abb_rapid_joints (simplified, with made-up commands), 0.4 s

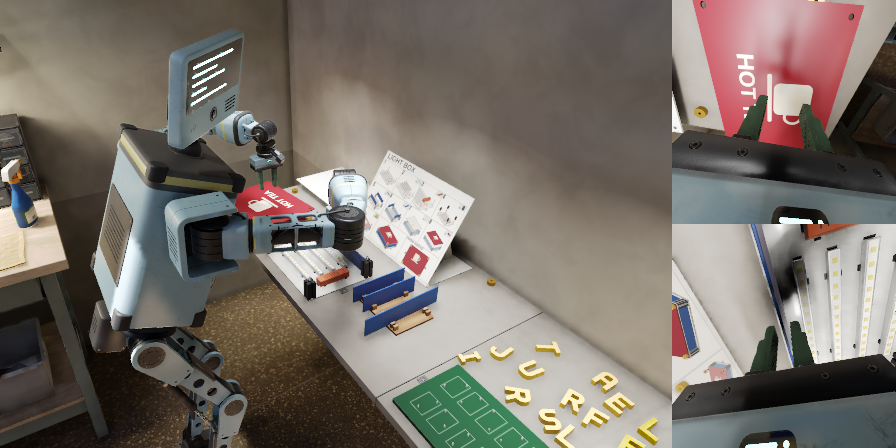R joints 109 24 -91 87 87 -88 -25, 532 -98 936, 0 0 -100, -100 2 0, 18. L joints 114 59 -89 116 -88 92 -33, 440 283 990, 0 0 -100, -100 0 0, 41. Torso joints 444. Base. Camera -250 -1294 1842, 46 73 -51, 85 -53 1
T_ROB_R: MoveAbsJ [108.6,23.9,-90.9,87.3,86.7,-87.5,-25.3], v10, fine, tool0;
T_ROB_R: g_MoveTo 17.8;
T_ROB_L: MoveAbsJ [114.4,59.4,-89.5,116.2,-88.0,91.7,-33.4], v10, fine, tool0;
T_ROB_L: g_MoveTo 41.3;
Set_torso [444.2];
Set_base [0.0,0.0,0.0];

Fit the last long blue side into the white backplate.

T_ROB_R: MoveAbsJ [110.6,32.3,-89.1,92.8,88.4,-90.1,-15.4], v200, fine, tool0;
T_ROB_L: MoveAbsJ [114.5,59.4,-89.4,116.3,-87.9,91.8,-33.3], v10, fine, tool0;
Set_base [0.0,-0.1,0.0];
